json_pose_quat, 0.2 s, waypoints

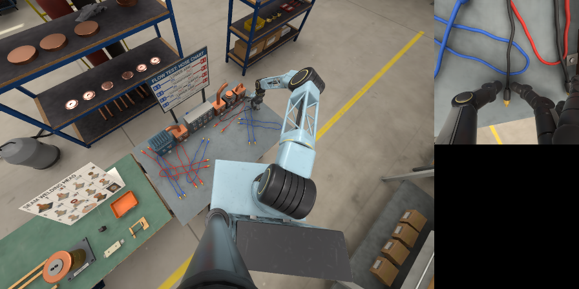R 861 -49 26, 1 0 -100, 89 46 1, 15, tips 0 -20 176, 30 125 157, 0 18 178, -30 120 161. Base. Head 5 68. Camera -3 209 1132, 38 4 -92, 10 -100 0
{"arm": {"position": [0.861, -0.049, 0.026], "rotation": [0.004, 0.519, 0.855, 0.003], "gripper": 0.015, "thumb": [0.000, -0.020, 0.176], "index": [0.030, 0.125, 0.157], "middle": [0.000, 0.018, 0.178], "ring": [-0.030, 0.120, 0.161]}, "base": [0.000, 0.000, 0.000], "head": [0.095, 1.179]}

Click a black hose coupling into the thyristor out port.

{"arm": {"position": [0.861, -0.049, 0.023], "rotation": [0.004, 0.518, 0.855, 0.002], "index": [0.030, 0.124, 0.157], "middle": [0.000, 0.017, 0.178], "ring": [-0.030, 0.123, 0.158]}, "head": [0.093, 1.178]}
